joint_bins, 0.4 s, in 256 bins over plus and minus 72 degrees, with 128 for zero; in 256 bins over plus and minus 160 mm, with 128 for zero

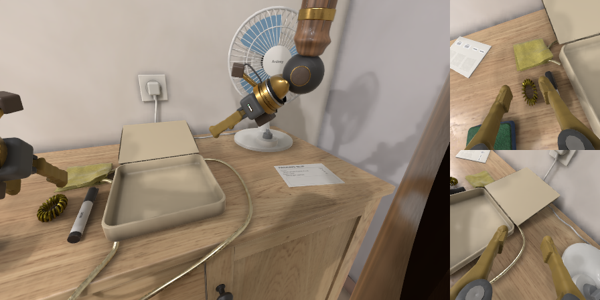R joints 140 33 -30 124 123 -48 5, 441 -433 917, 78 13 -62, 17 -99 0, 62. L joints 84 10 75 88 39 49 71, 568 -84 877, 61 -36 -70, -51 -86 0, 50. Torso joints 390. Camera 147 -72 1066, 57 -71 -42, -77 -63 1

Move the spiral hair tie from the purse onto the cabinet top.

128 128 128 128 128 128 128 157 134 131 130 135 132 132 128 129 128
